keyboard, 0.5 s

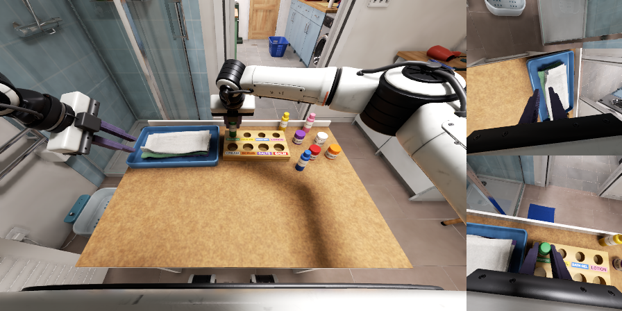R -1 387 483, 0 88 47, 100 -1 1, 29. L -315 340 332, 21 88 43, -2 -43 90, 24. Base. Head 0 50. Camera 473, 0 76 64, 100 0 0

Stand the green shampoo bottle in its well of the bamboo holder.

R> f11 x3
